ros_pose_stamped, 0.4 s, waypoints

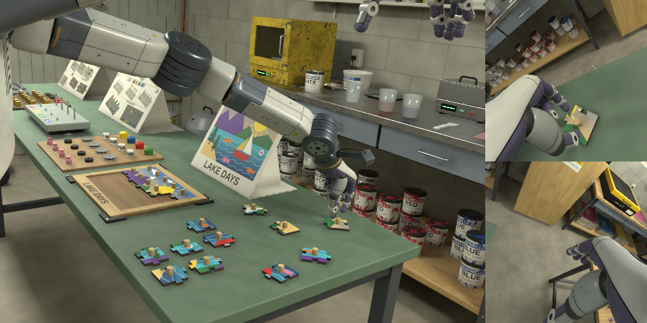R 607 -13 469, 0 0 -100, 100 0 0, 96, tips 15 -12 123, 21 106 124, 4 106 125, -13 107 122, -28 104 102. L 762 365 39, 0 0 -100, -82 -58 0, 18, tips 16 -24 124, 15 -70 125, 7 -43 74, -10 -40 66, -22 -39 59. Camera 247 -568 478, 27 91 -31, 96 -26 7
right_pose: {position: {x: 0.6069, y: -0.0130, z: 0.4688}, orientation: {x: -0.707, y: -0.707, z: 0.000, w: 0.000}}
right_gripper: {position: 0.0960}
right_thumb: {thumb_x: 0.0150, thumb_y: -0.0120, thumb_z: 0.1231}
right_index: {index_x: 0.0211, index_y: 0.1056, index_z: 0.1242}
right_middle: {middle_x: 0.0040, middle_y: 0.1063, middle_z: 0.1253}
right_ring: {ring_x: -0.0125, ring_y: 0.1067, ring_z: 0.1216}
right_little: {little_x: -0.0281, little_y: 0.1044, little_z: 0.1022}
left_pose: {position: {x: 0.7617, y: 0.3652, z: 0.0392}, orientation: {x: -0.888, y: 0.461, z: 0.001, w: 0.001}}
left_gripper: {position: 0.0179}
left_thumb: {thumb_x: 0.0155, thumb_y: -0.0236, thumb_z: 0.1241}
left_index: {index_x: 0.0155, index_y: -0.0698, index_z: 0.1250}
left_middle: {middle_x: 0.0066, middle_y: -0.0432, middle_z: 0.0743}
left_ring: {ring_x: -0.0098, ring_y: -0.0403, ring_z: 0.0657}
left_little: {little_x: -0.0215, little_y: -0.0394, little_z: 0.0594}

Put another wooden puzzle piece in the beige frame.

right_pose: {position: {x: 0.6072, y: -0.0135, z: 0.4685}, orientation: {x: -0.707, y: -0.707, z: 0.000, w: 0.000}}
left_pose: {position: {x: 0.7619, y: 0.3635, z: 0.0252}, orientation: {x: -0.888, y: 0.460, z: 0.001, w: 0.001}}
left_gripper: {position: 0.0122}
left_thumb: {thumb_x: 0.0151, thumb_y: -0.0290, thumb_z: 0.1241}
left_index: {index_x: 0.0150, index_y: -0.0651, index_z: 0.1250}
left_middle: {middle_x: 0.0066, middle_y: -0.0434, middle_z: 0.0740}
left_ring: {ring_x: -0.0098, ring_y: -0.0403, ring_z: 0.0656}
left_little: {little_x: -0.0214, little_y: -0.0397, little_z: 0.0591}
